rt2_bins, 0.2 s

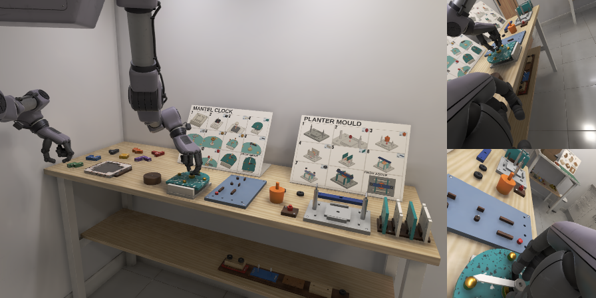R 379 -353 78, -2 -2 -100, -76 -65 3, 23, tips 15 28 125, 22 66 126, 5 66 125, -11 40 66, -27 38 59. L 365 134 115, -14 -4 -99, 0 100 -4, 14, tips 15 -26 109, 23 -67 110, 5 -43 74, -11 -40 66, -27 -38 59. Base. Camera -797 -341 511, 95 -11 -28, -11 -99 2

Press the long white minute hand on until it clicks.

0 128 129 134 129 126 128 193 128 128 128 128 128 128 128 128 128 128 128 128 128 128 128 128 128 128 128 128 128 218 128 128 128 128 128 128 128 128 128 128 128 128 128 128 128 128 128 128
